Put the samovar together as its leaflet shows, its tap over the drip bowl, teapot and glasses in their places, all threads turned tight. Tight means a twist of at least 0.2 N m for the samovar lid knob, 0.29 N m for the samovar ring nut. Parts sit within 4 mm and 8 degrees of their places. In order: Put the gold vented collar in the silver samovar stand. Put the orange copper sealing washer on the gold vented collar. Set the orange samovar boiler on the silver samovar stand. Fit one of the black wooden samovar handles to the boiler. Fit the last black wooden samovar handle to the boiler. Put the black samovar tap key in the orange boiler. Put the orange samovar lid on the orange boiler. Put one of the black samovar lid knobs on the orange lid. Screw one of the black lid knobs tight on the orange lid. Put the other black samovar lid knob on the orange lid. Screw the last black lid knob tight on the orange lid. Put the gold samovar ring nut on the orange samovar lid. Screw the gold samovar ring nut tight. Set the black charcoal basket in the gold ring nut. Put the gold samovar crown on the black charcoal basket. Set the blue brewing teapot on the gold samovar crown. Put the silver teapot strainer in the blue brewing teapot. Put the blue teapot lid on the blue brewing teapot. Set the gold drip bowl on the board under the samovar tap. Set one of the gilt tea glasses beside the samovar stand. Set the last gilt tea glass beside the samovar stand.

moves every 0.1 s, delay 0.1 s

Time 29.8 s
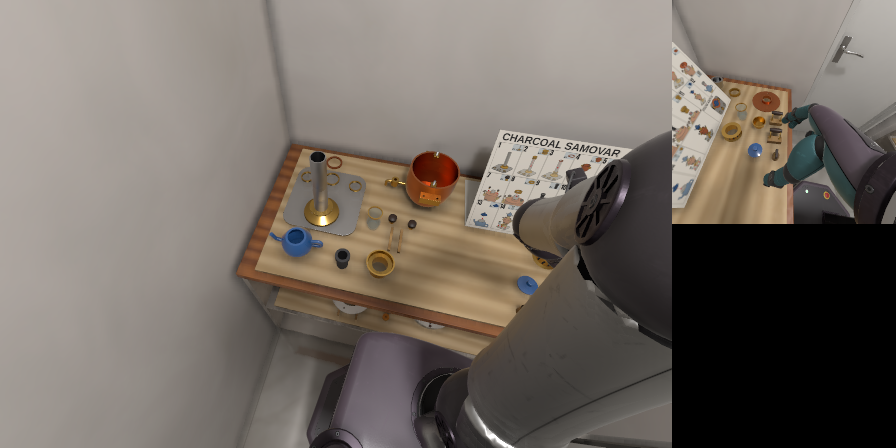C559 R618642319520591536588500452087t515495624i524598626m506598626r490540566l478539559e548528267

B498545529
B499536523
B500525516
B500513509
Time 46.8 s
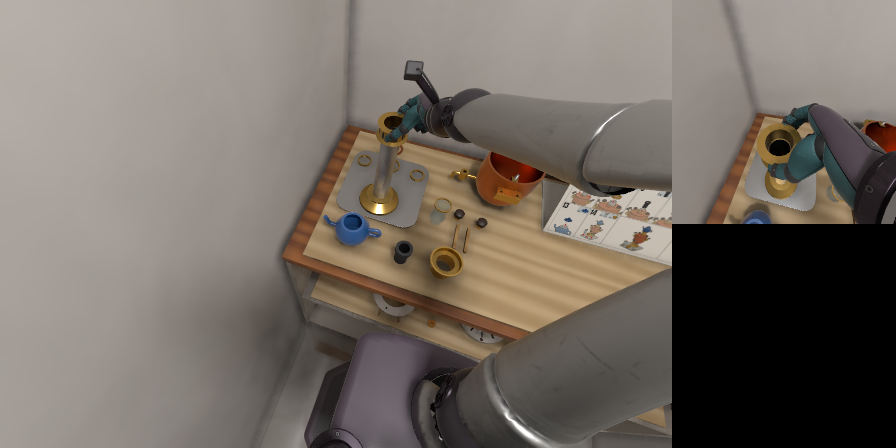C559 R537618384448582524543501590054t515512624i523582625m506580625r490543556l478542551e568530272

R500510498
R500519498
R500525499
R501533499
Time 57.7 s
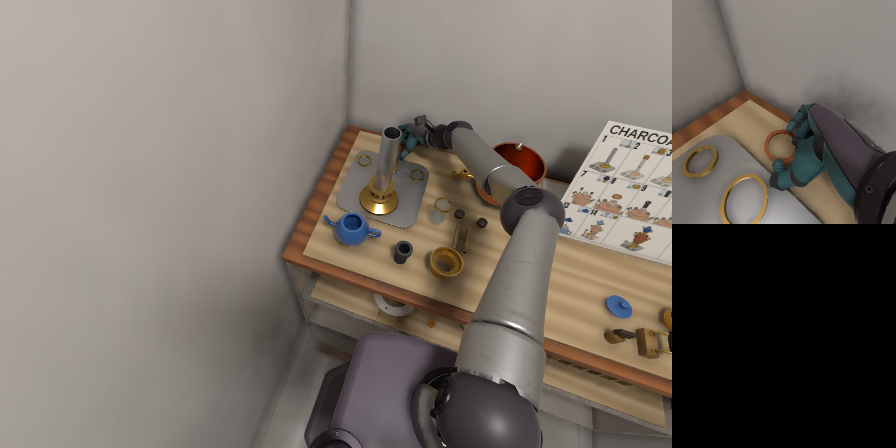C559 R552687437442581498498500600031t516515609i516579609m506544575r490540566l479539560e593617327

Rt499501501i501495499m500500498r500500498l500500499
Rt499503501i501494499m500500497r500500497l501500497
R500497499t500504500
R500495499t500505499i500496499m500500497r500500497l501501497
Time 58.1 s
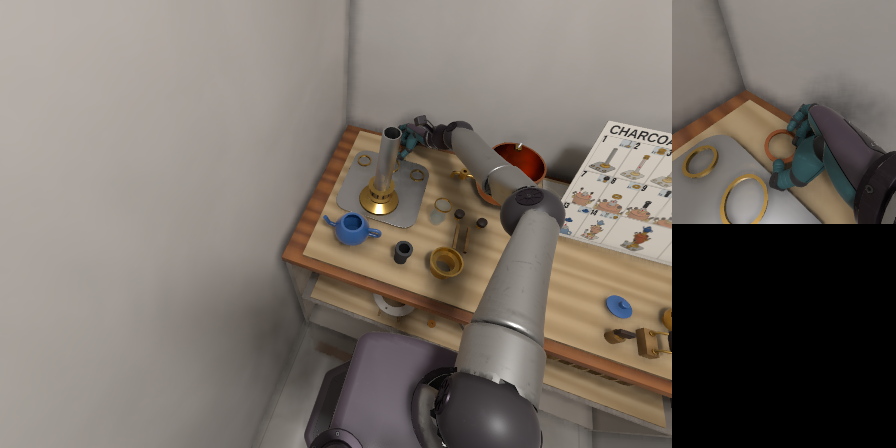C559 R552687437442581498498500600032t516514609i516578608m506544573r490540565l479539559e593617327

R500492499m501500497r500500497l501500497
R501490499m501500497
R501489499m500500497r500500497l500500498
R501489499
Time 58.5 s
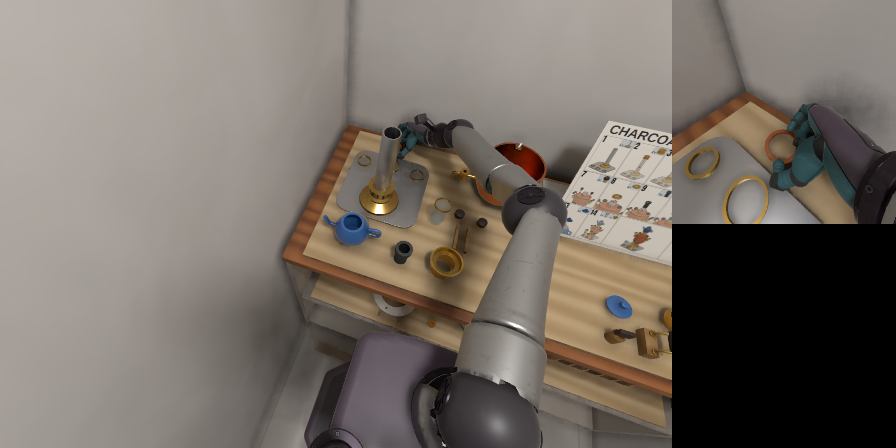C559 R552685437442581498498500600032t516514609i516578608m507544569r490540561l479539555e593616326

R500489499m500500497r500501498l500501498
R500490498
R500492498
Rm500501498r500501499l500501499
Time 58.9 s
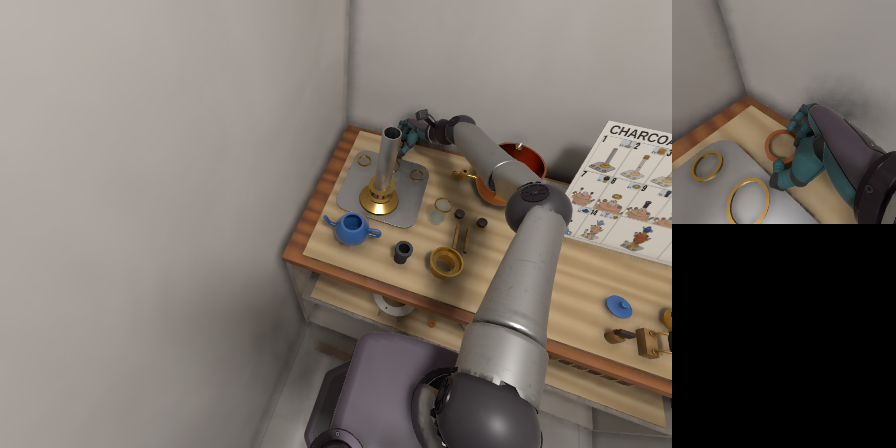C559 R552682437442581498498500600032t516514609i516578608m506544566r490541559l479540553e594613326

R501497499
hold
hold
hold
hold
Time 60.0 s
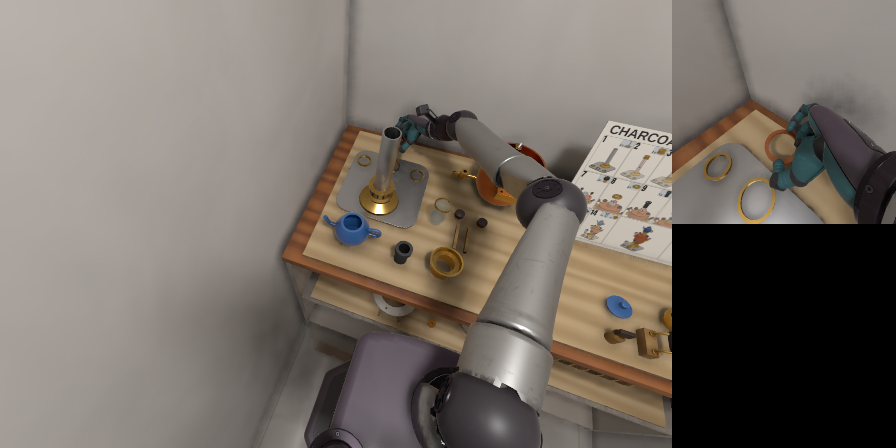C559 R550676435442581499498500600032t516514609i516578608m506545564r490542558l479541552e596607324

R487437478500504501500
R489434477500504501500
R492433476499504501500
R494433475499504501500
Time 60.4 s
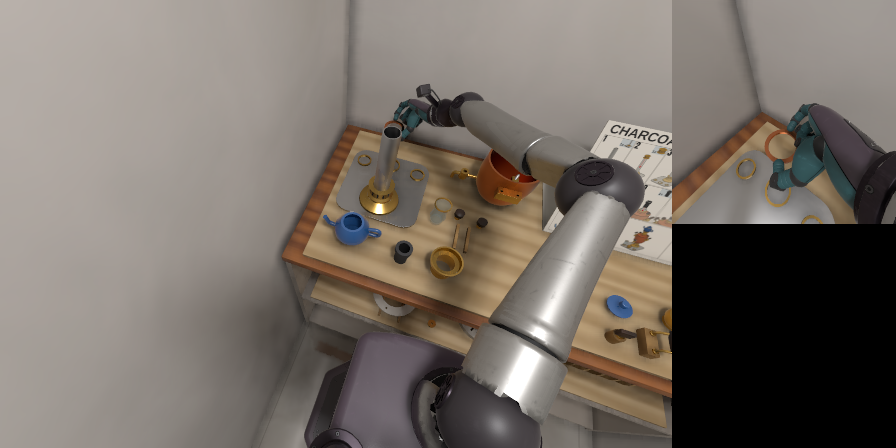C559 R546656428441581501502500600032t516514609i516578608m506545564r490542558l479541552e600588318

R494434474499505501500
R493435471499505500500
R492437466499505500500
R491442460499505501500e492449458
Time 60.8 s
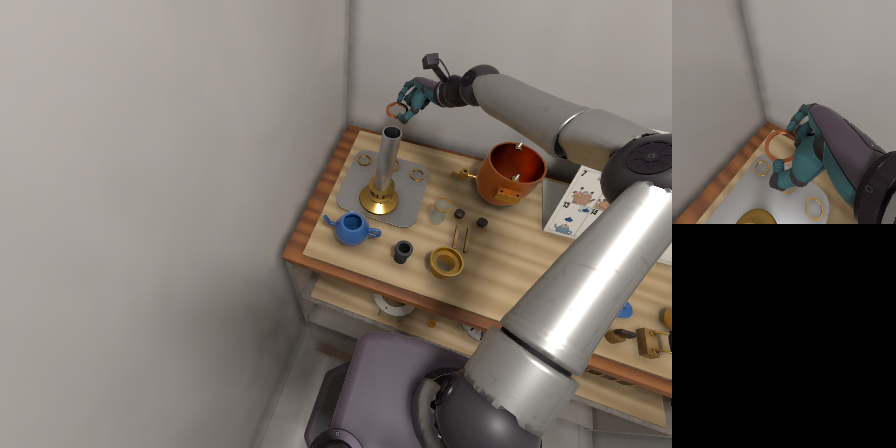C559 R544634420440580504508501600032t516514609i516578608m506545564r490542558l479541552e598568308

R489447454500505501500e492452454
R487458447500504501500
R485471441499504501500
R486491441499503501500
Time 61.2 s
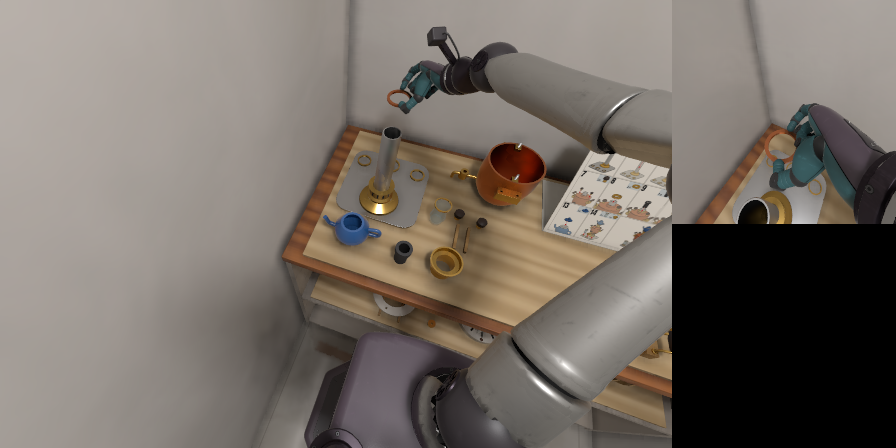C559 R541616406440580508514501599032t516514609i516578608m506545564r490542558l479541552e595550293

R488507446499502500500
R492518460499501500500
R495521474500501500500
R498516487
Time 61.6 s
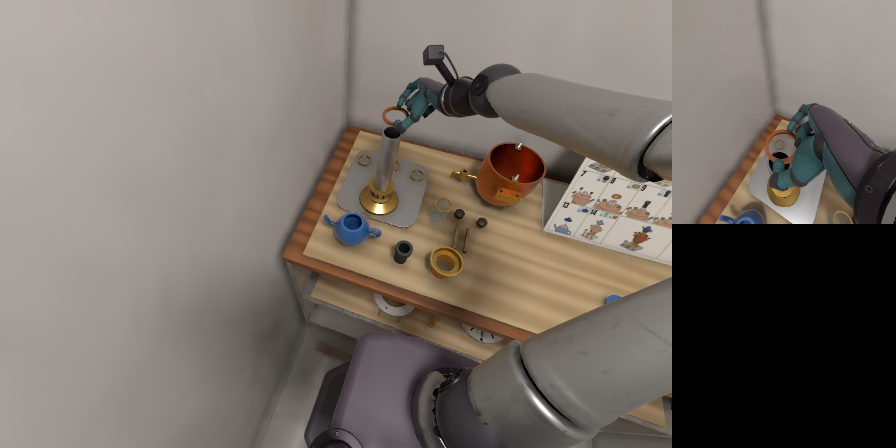C559 R537615388440580509517502598032t516514609i516578608m506545564r490542558l479541552e592541279

hold
R500502497
hold
hold
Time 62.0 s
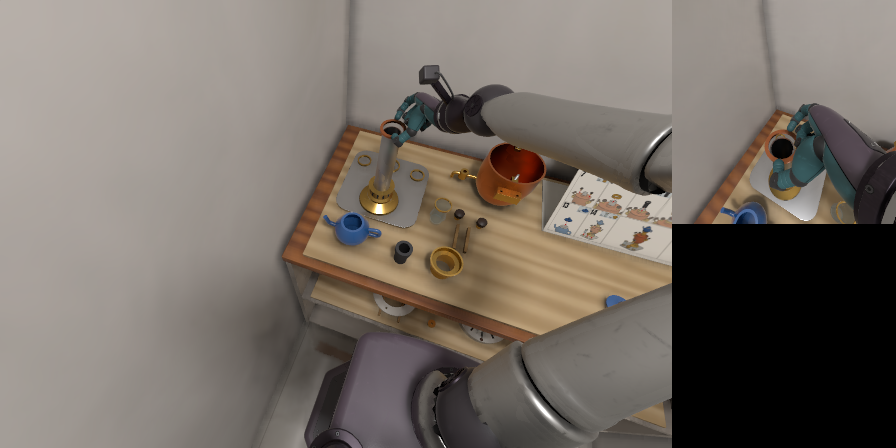C559 R536620385440580510518502598032t516514609i516578608m506545564r490542558l479541552e592541278

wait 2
R500501499499500501500
R500504498499500502500
R500506498
R500506498
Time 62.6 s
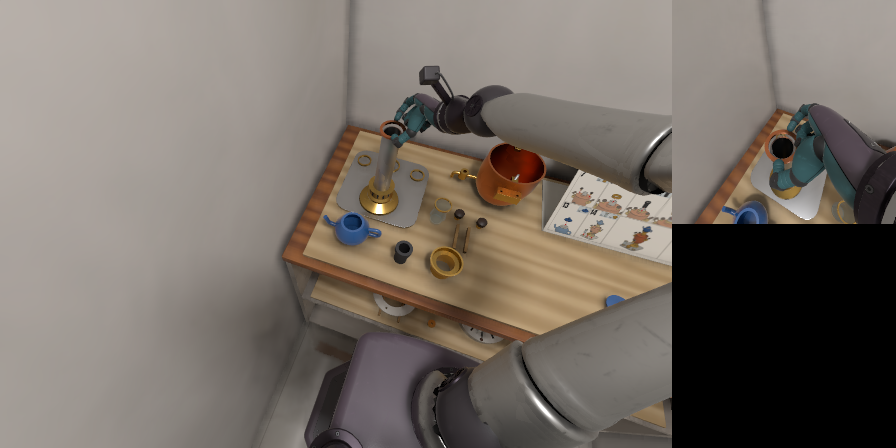C559 R536621385439579509518503598032t516514609i516578608m506545564r490542558l479541552e593541278

R500505499
R500505499
R500504499
hold
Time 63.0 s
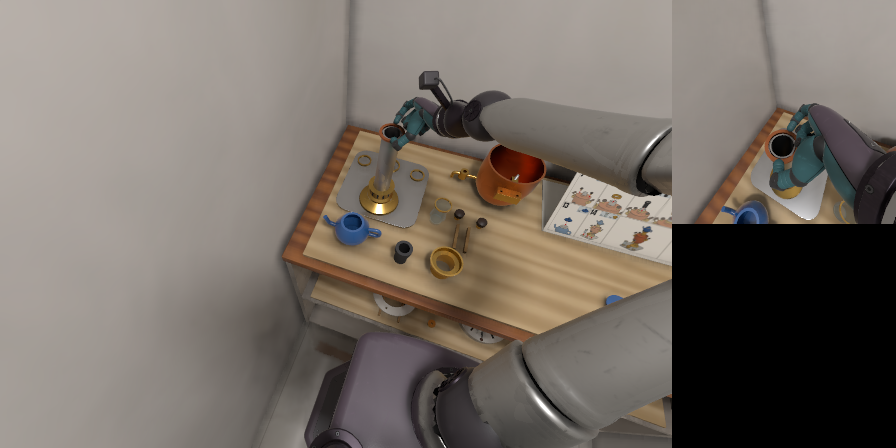C559 R536623385439579509518503598032t516514609i516578608m506545564r490542558l479541552e594542279

hold
hold
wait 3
R501505498
R501512498
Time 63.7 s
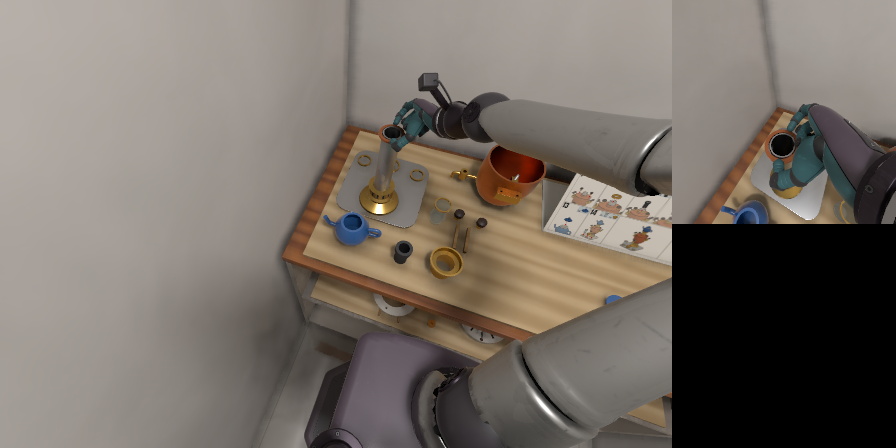C559 R536623385439579509518503598032t516514609i516578608m506545564r490542558l479541552e594542280

R500523498
R500532499
R500539499
R500543499
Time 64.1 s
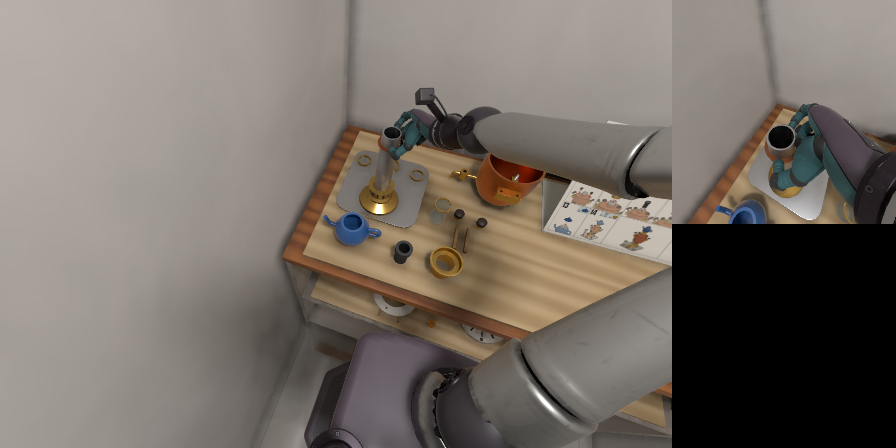C559 R536631385439579509518503598032t516514609i516578608m506545564r490542558l479541552e595545283

R500546498
R500546498
R500547498
R500546499
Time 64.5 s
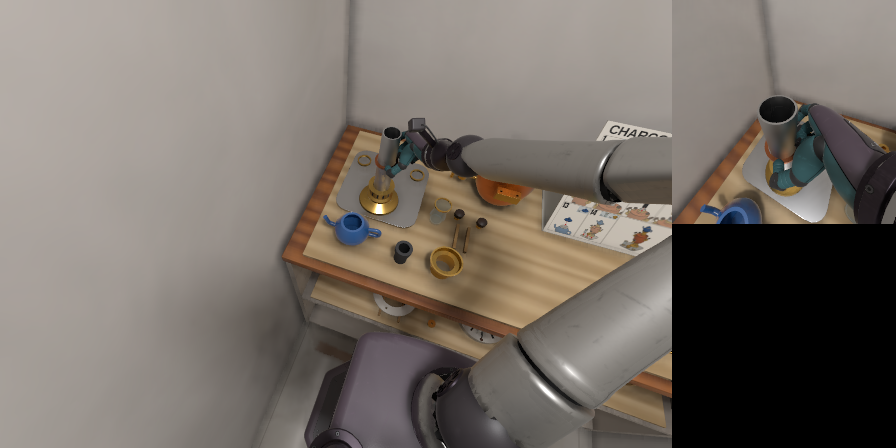C559 R536647385439579509518503598032t516514609i516578608m506545564r490542558l479541552e598551291

R500544499
R500540499
R499533498
R500526498
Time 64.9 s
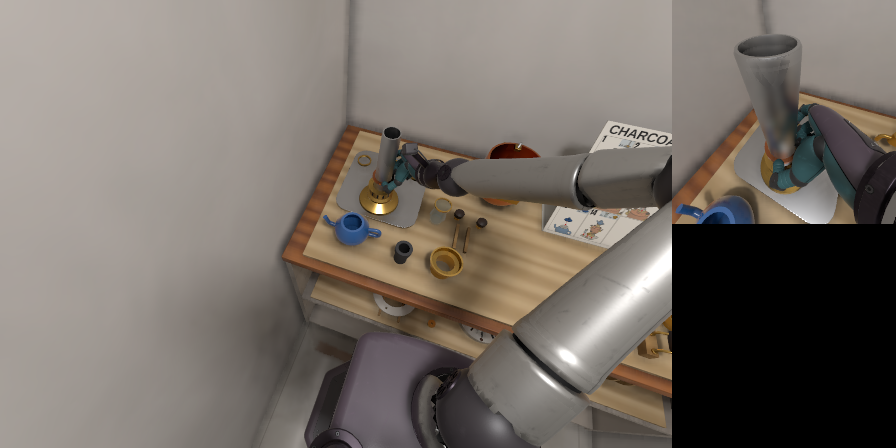C559 R536662384439579508517503598032t516514609i516578608m506545564r490542558l479541552e601560299

R500518499
R500512499
R500506499
hold
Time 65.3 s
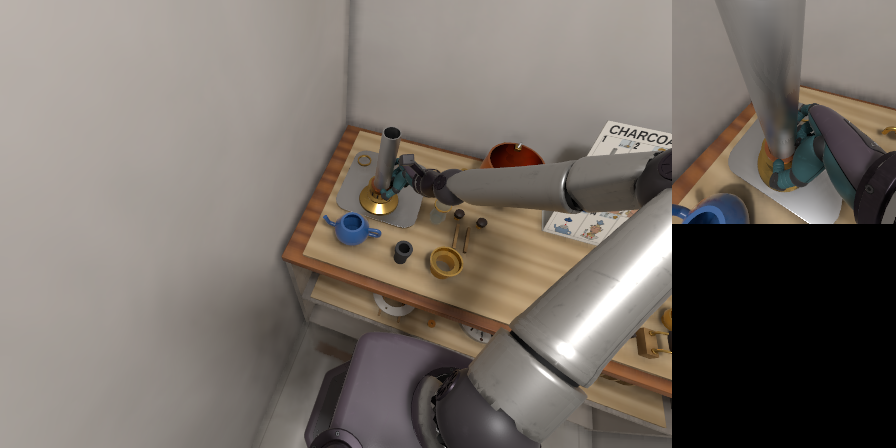C559 R536668384439579509518503598032t516514609i516578608m506545564r490542558l479541552e602565303

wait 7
R499500499
hold
hold
hold
hold
hold
hold
Rt500503500i500498500
Rt500499500i500499500
R499499499t499498502i499502503
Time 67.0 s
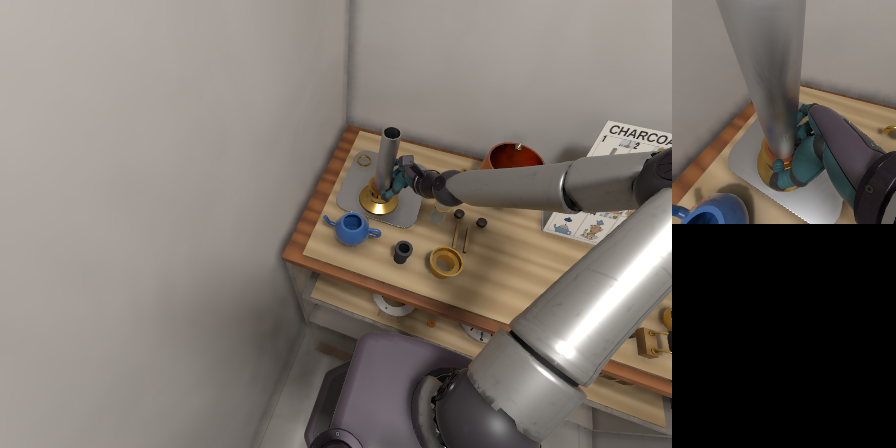C559 R536668384439579509518503598032t516514609i516578608m506545564r490542558l479541552e602566303

Rt499495506i499505507
Rt500496506
Ri500503505
Ri500504503
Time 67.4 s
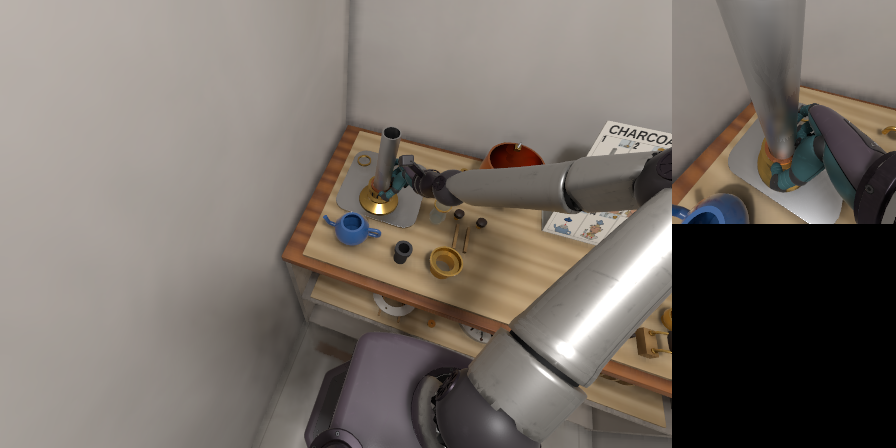C559 R536668385439579509518502598038t515510615i515581614m506545564r490542558l479541552e602565303

hold
R499498499i499505502
R499491499i499505502
R501483499
R506474498
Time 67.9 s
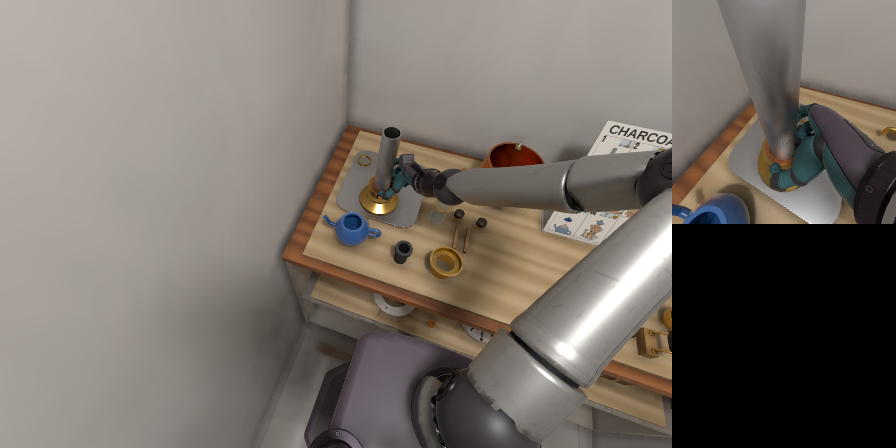C559 R536666384439579509518503598040t515510615i515585617m506545564r490542558l479541552e602565303

R510471497i500499499
R514474497m500499503r500500502l500499502
R511482498i500499500m500499505l500499504
R507490498m500499507r500499506l500499503
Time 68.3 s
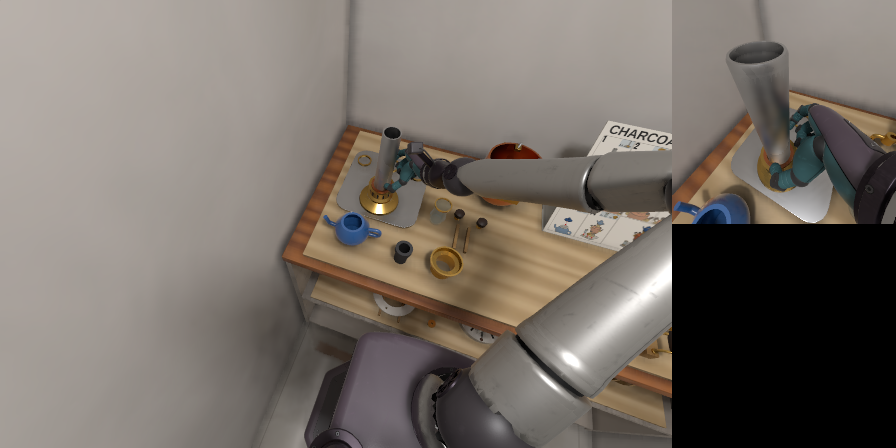C559 R539658384439579509518503598040t516510615i515584616m506544566r490542559l478540553e603560297

Rm500500506
Rm500500505r500499505l500500502
hold
R500499499
Rl500500502
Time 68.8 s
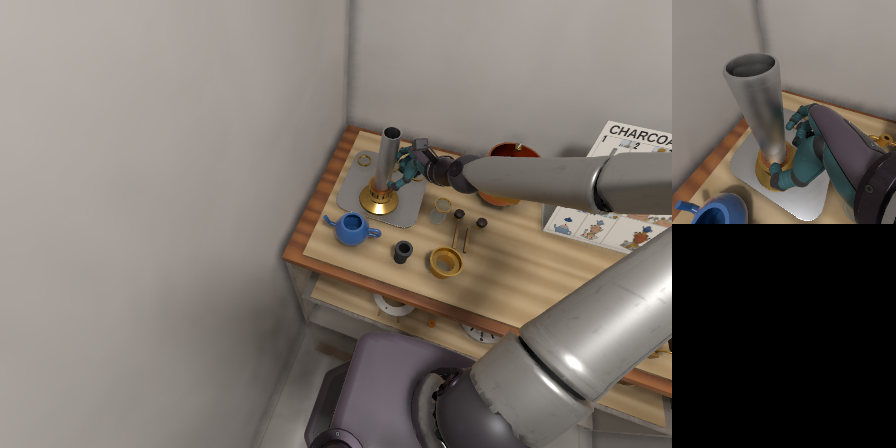C559 R540656384439579509518503598039t515510615i515584617m506544574r490540565l478540557e604559295

hold
Rr500500501
Rl501500501
Rl501499501
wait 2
Rt500498503i500503503m500500505
Rt501492506i502510507m499503521r500498512l500499504
Rt500485508i504513508m498524543r498511540l500501526
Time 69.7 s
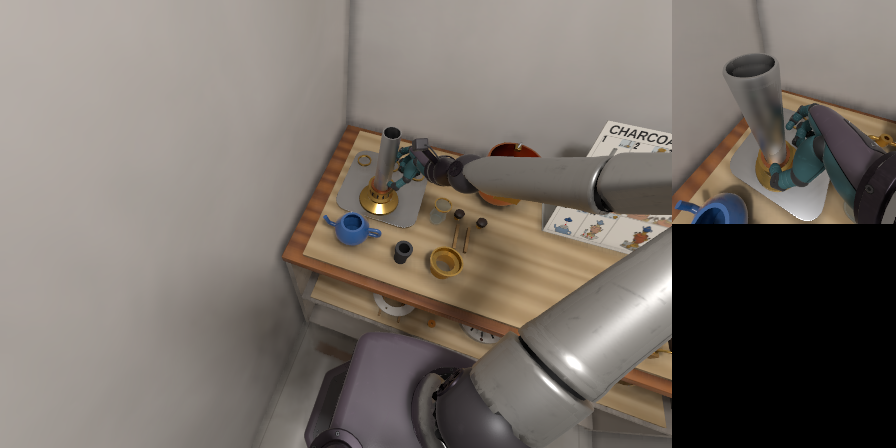C559 R540656384439579509518503598041t515508617i515586618m506543576r491540567l479539560e604559295

Rt496482505i505514505m498548545r497545554l497524546
Rt500487502i504508502m499558530r497561543l492559540
Rt502493500i503504500r499552517l493564518
Rt502497499i501503499m500521500r500527501
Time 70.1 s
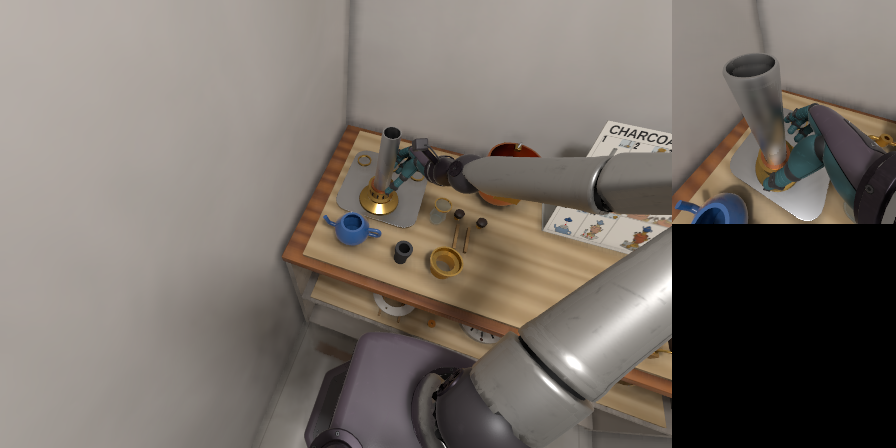C559 R540656384439579509518503598093t514490623i520603625m504594626r487586624l474575609e604559295

Rr500513498l499516494
Ri500503499l500505497
Rt499502501i500500501m500499500r500502499l500502499
R506496502500497499500t499518501i500484501m500487500r500489499l501493504
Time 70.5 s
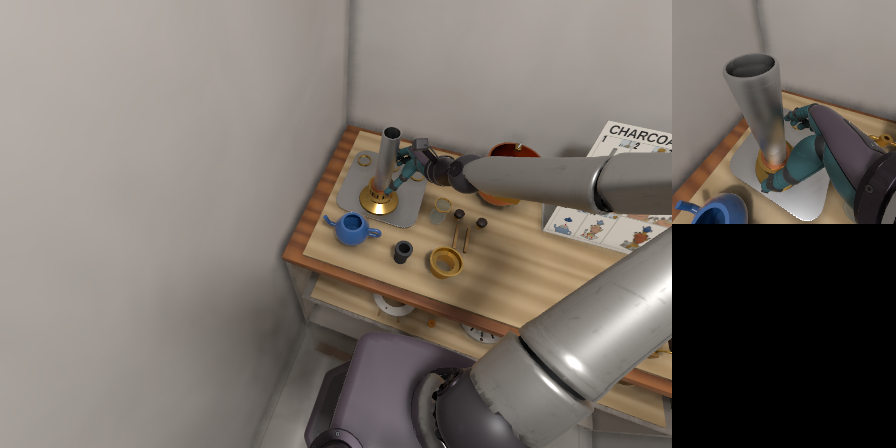C559 R540656384439579509518503598096t516488623i521606624m504606625r487606622l472604603e604559295

R515490506499493498500
R528483512498485495500t500514500m500488500r500489500
R540476517496476491500t500511500i500491499m500488500r500487500l500491504
R547473519495467487500t500514500i500488500m500488500r500487500l500491503
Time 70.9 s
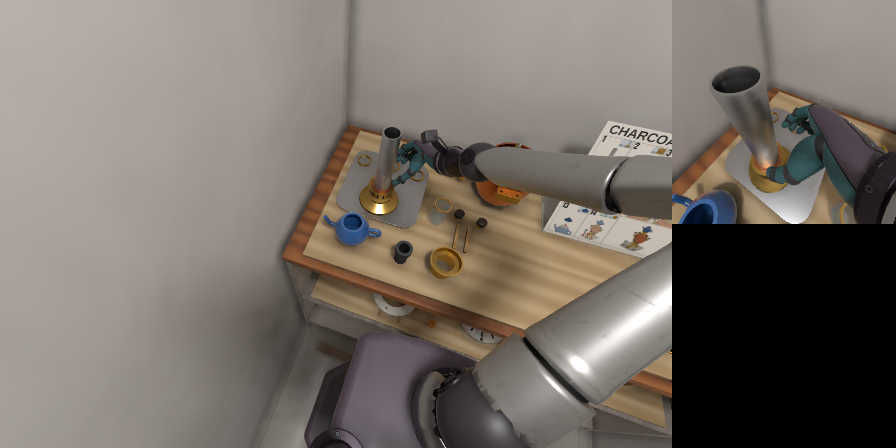C559 R546653386441581501507504600070t515506624i521589625m504592625r487593621l473596606e608561293

R550472519496462485500t500508500i500487500m500488500r500488500l500490502
R548473516497459484500t500505500i500495500m500489500r500489500l500487501
R544475513498458484500t500502500i500495500m500495500r500495500l500489500
R541477511500458483500m500495500r500496500l500496500e487525535
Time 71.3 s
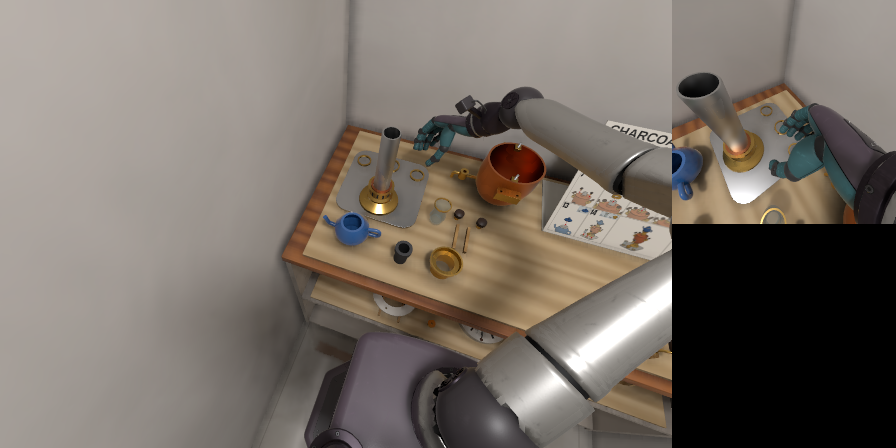C559 R562644392462589476466510593047t515515624i521577625m504577625r487578622l473581610e615573295

R540479509502458483500t500503500r500498500l500498500
R541482506504458483500t500501500i500499500m500499500l500499500
R543486504505458484500t501506500i500497500m500498500r500499500
R545492501507458485500t500502500i500499500m500499500
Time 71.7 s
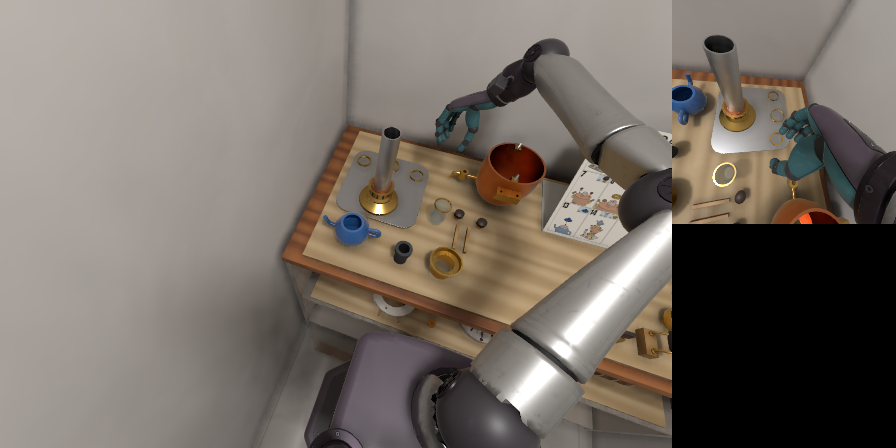C559 R578638395494595468429518568041t515518624i521574625m504575625r487575621l472577609e610580306

R548500499509458486500t500506500i500497500m500498500
R550510496510459487500t500499500i500502500m500501500
R550520493510462489500t500498500
R542526493509468491500
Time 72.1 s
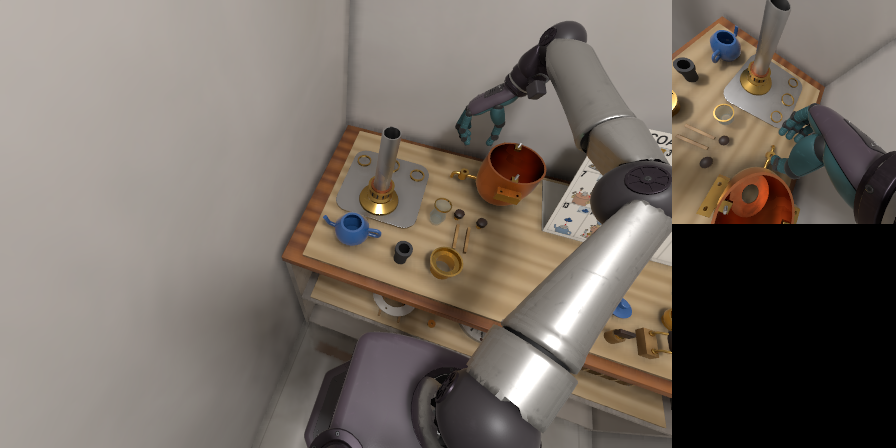C559 R595639396521596483408526530036t515522624i521573625m504574625r487575621l472577609e606584312

R531529494508476494500e513514495
R518523496505485496500
R508513497
hold
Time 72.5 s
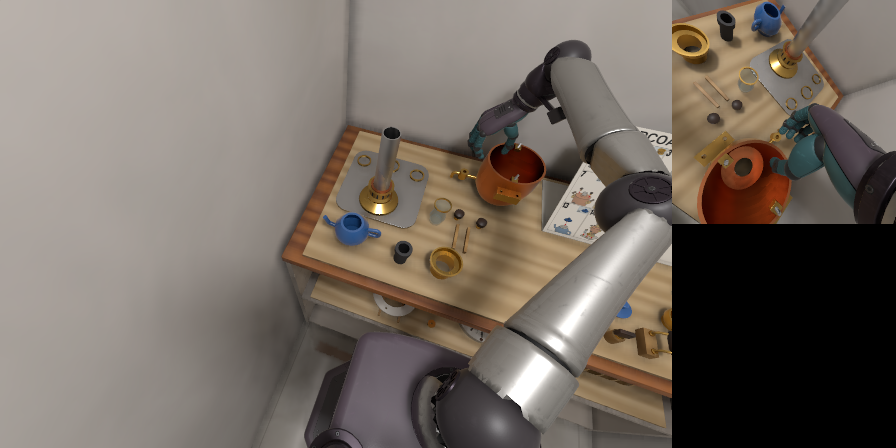C559 R606648395531595497405531508040t515519624i521574625m504575625r487575621l472577609e609588310

hold
R500500499
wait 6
R499504499
R498510498
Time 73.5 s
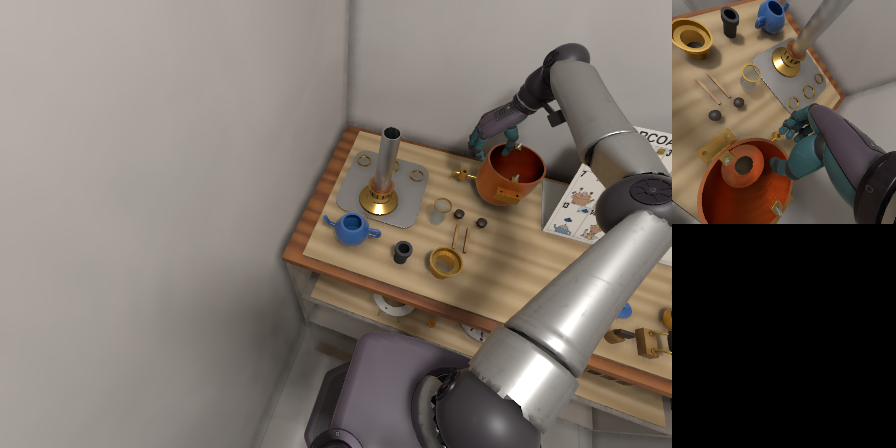C559 R606649395531595498405531507040t515519624i521574625m504575625r487575621l472577609e610588310

R498519498
R499525498
R499528499501500501500
R499528499
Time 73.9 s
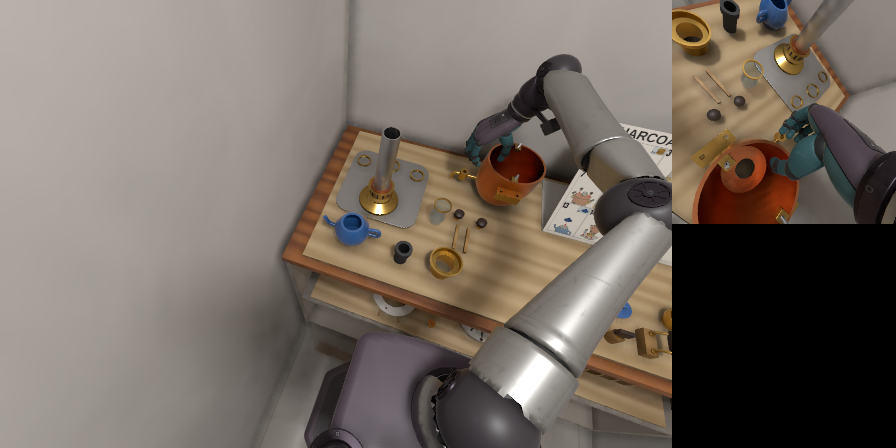C559 R606655395531595498405531507040t515519624i521574625m504575625r487575621l472577609e611590310

R500524499
R500518499
R500511499
hold
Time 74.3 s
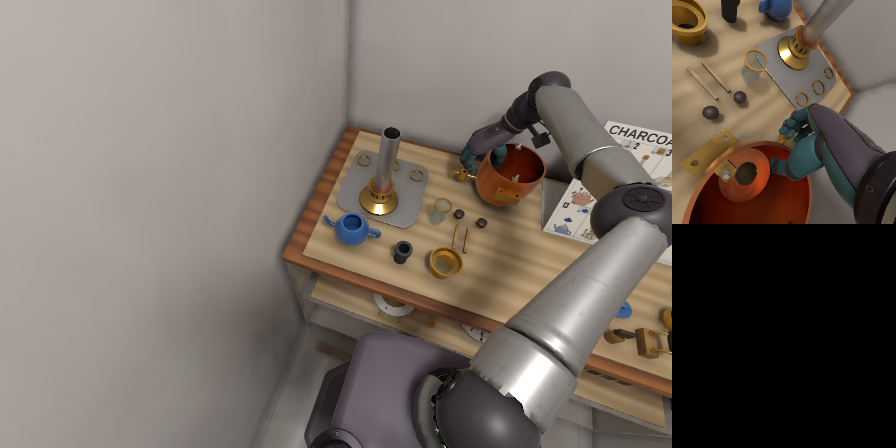C559 R605663395530595498405530507040t515519624i521574625m504575625r487575621l472577609e612594310

hold
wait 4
Rt500505500i500495500m500495500r500495500l500496500
hold
Rt500505500m500495500r500495500l500496500
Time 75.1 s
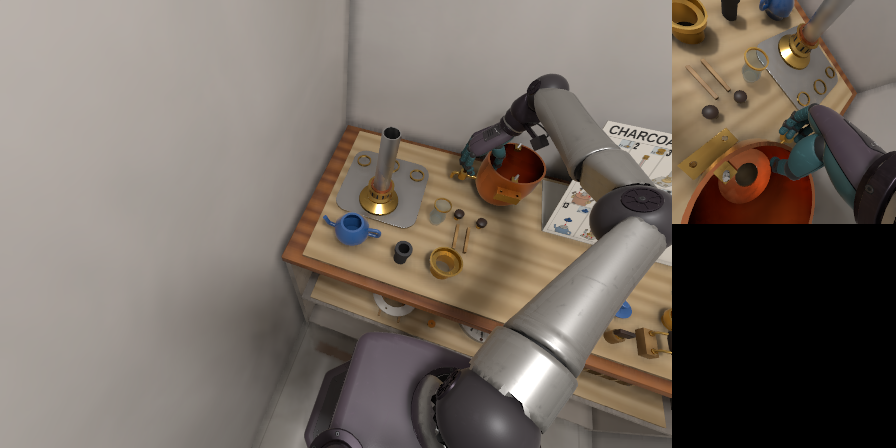C559 R605664395530595499405530507036t515521624i521572625m504572625r487573622l472575609e612594310

Rt500504500i500495500m500495500r500495500l500495500
Rt500504500i500495500m500495500r500495500
Rt500504500m500495500r500495500l500495500
Rt500504500i500495500m500495500r500495500l500495500
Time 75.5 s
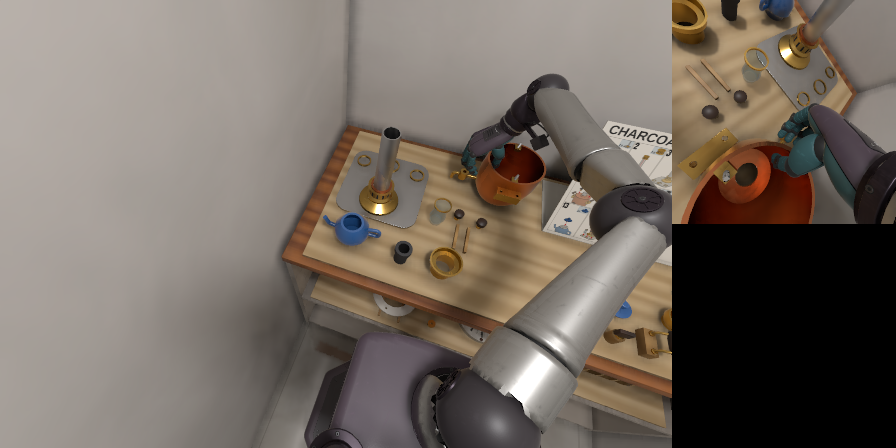C559 R605664395530595499405530507025t515526624i521566625m504566625r487566622l472570609e612594310

Rt500504500i500495500m500495500r500495500l500494500
Rt500504500i500495500m500495500r500495500l500494500
Rt500504500i500495500m500495500r500495500l500494500
Rt500504500i500495500m500495500r500495500l500494500
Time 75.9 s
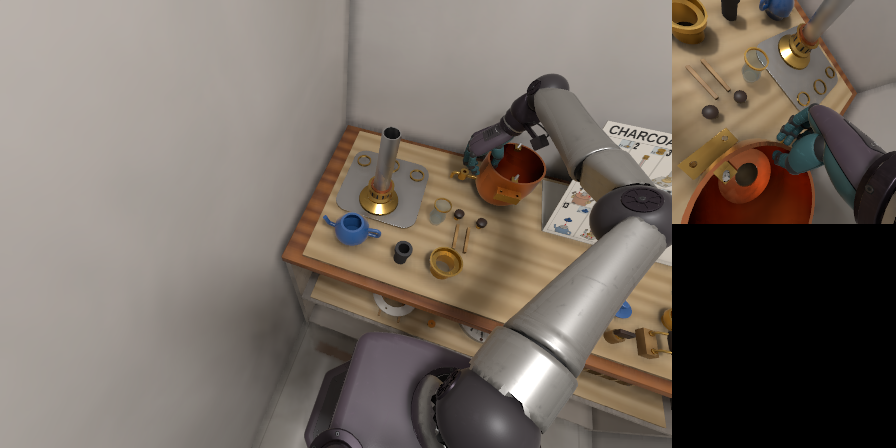C559 R605664395530595499405530507014t515531624i521561625m504560625r487560622l472563609e612594310

Rt500504500i500495500m500495500r500495500l500494500
Rt500505500i500495500m500495500r500495500l501494500
Rt500505500i500495500m500495500r500495500l501495500
Rt500505500i500495500m500495500r500496500
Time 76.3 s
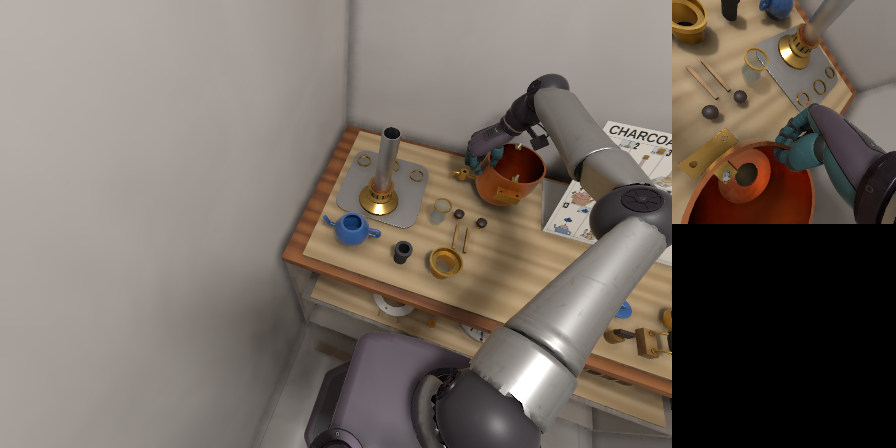C559 R605664395530595499405530507004t515536624i521555626m504554626r487554622l472555610e612594310

Rt500506498i500496498m500498499r500495500l500496500
Rt502521491i499489494m500495496
Rt504534482i499482490m500492494
Rt505535481i499479490m500490494
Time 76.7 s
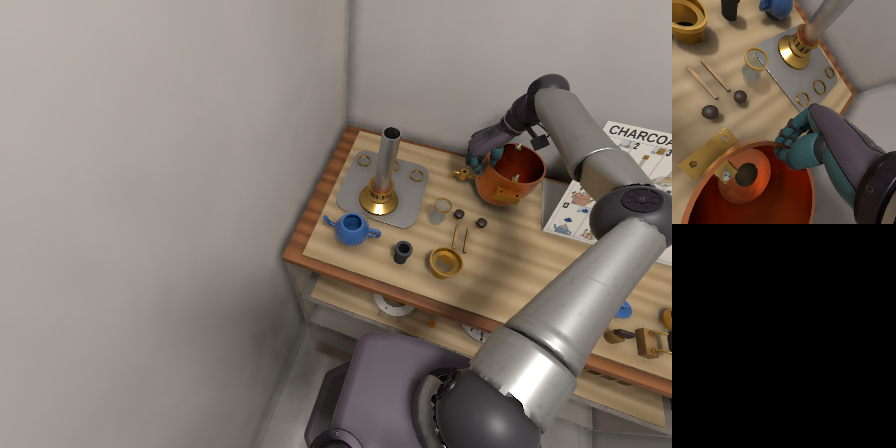C559 R605664395530595499405530507000t516539623i520554625m504553625r487549622l472551610e612594310

Rt504532482i500479490r501494497
R499497499m502489495
R500494499r501496498
R500491498r501498499
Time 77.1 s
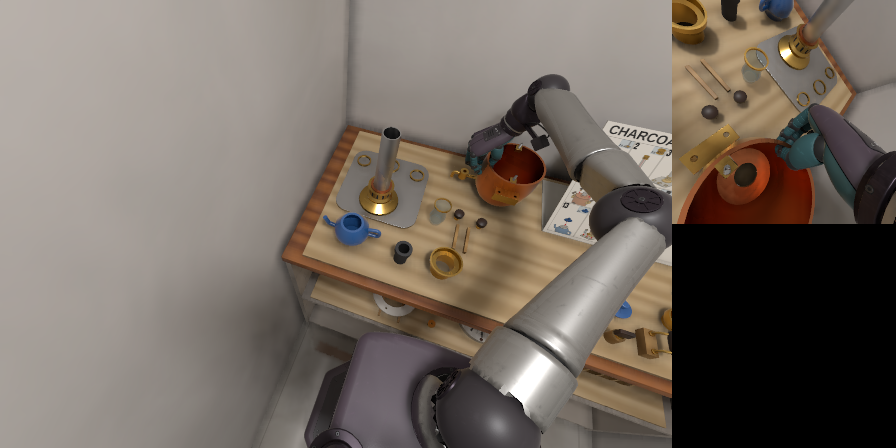C559 R605664395530596499405530507000t516541623i520554625m504553625r487547621l472551610e612595310

R500488498
R499486499500500498500
R499486499
R499485499t502531483i499478489m499488493
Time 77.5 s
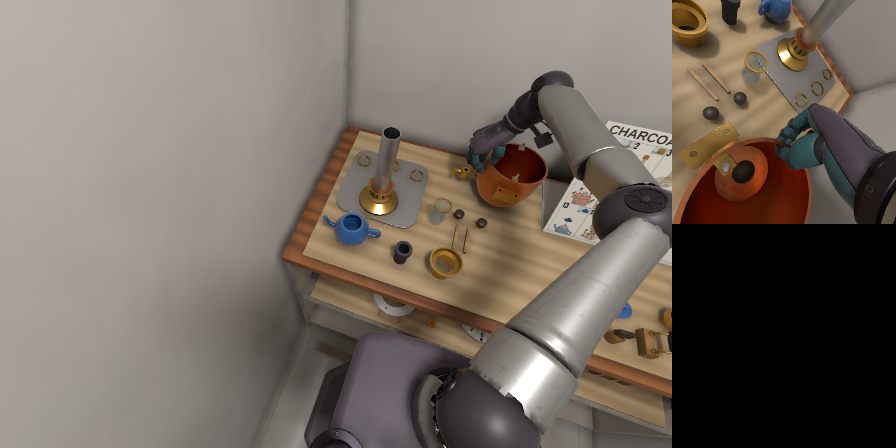C559 R605661395529596499405529507000t517541623i520554625m506554625r488546621l472551610e612593310

R499485499499500497500
R499487499
Re498502502
hold
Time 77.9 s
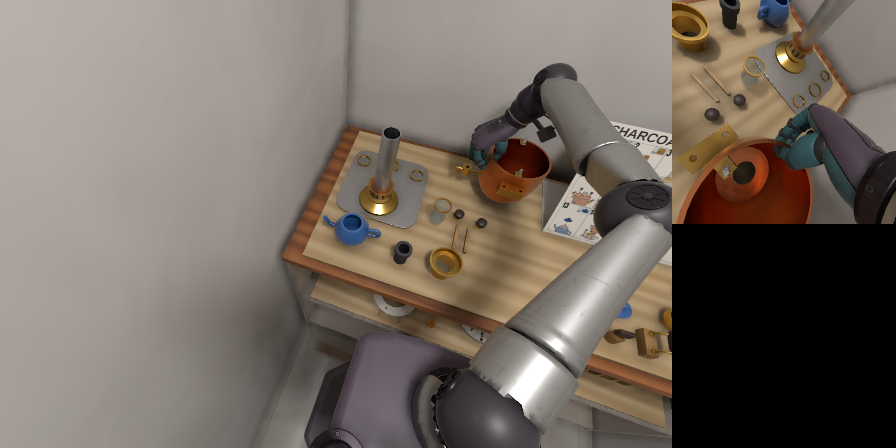C559 R605658395530595498405530507000t517540623i522554625m505553625r488547621l472551610e611591310

R500497499
hold
R500497499500500497500
hold
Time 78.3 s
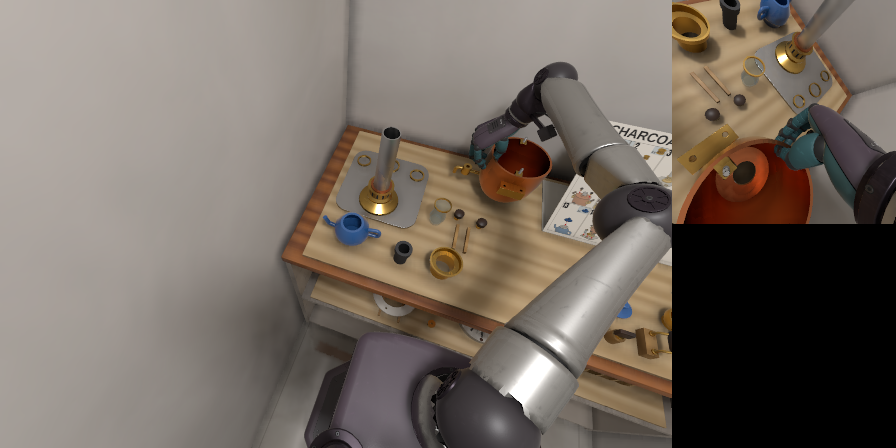C559 R605658395530595498405530507000t517540623i522554625m505553625r488547621l472551610e612593310

hold
hold
R496490498500501498500
R493482497500503498500
